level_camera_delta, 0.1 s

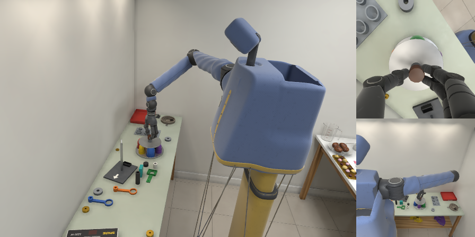R -128 1057 1750, 0 100 0, 64 0 -76, 28, tips 0 -26 176, 15 23 178, -15 25 177. Base. Camera 1979, 4 46 89, 100 -8 0

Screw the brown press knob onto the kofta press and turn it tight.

R501502502500548500485t500523491i500482494m500481493 B500500500
